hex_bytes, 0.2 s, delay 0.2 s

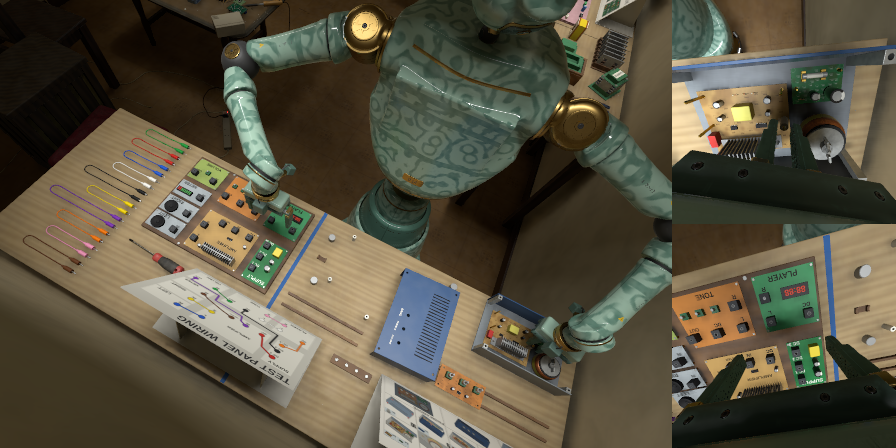R -99 904 471, 1 100 -1, 89 -1 -46, 110. L 653 975 136, 0 100 0, 70 0 -72, 19. Base. Camera 1034, 9 89 44, 100 -10 0

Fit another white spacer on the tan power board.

8008008008008008000006DC66A75D7FB7F884CD43800800800
